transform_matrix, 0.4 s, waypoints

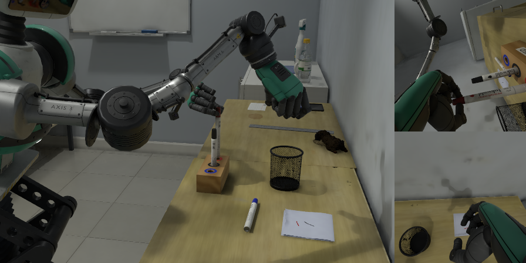R 703 -48 982, 6 40 -91, 72 -65 -24, 15, tips 18 26 106, 18 68 107, 6 43 74, -10 41 66, -21 39 60. L 574 135 933, 82 -48 -30, 43 88 -21, 1, tips 14 -35 106, 19 -56 109, 7 -45 63, -10 -43 56, -22 -41 51. Base. Camera 473 -1024 1259, 3 95 -31, 100 -3 0
right matrix: 0.689 0.722 0.059 0.703 0.645 -0.649 0.404 -0.048 0.330 -0.240 -0.913 0.982; gripper: 0.015; thumb: 0.018 0.026 0.106; index: 0.018 0.068 0.107; middle: 0.006 0.043 0.074; ring: -0.010 0.041 0.066; little: -0.021 0.039 0.060
left matrix: -0.369 0.433 0.822 0.574 -0.044 0.876 -0.481 0.135 -0.928 -0.213 -0.304 0.933; gripper: 0.001; thumb: 0.014 -0.035 0.106; index: 0.019 -0.056 0.109; middle: 0.007 -0.045 0.063; ring: -0.010 -0.043 0.056; little: -0.022 -0.041 0.051
base: 0.000 0.000 0.000

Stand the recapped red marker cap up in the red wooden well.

right matrix: 0.684 0.727 0.055 0.704 0.650 -0.642 0.407 -0.048 0.331 -0.242 -0.912 0.981; thumb: 0.017 0.026 0.106; ring: -0.010 0.041 0.065; little: -0.021 0.039 0.059
left matrix: -0.363 0.435 0.824 0.574 -0.041 0.876 -0.480 0.134 -0.931 -0.208 -0.300 0.930; gripper: 0.000; thumb: 0.016 -0.041 0.103; index: 0.020 -0.048 0.104; middle: 0.007 -0.044 0.064; little: -0.021 -0.041 0.051
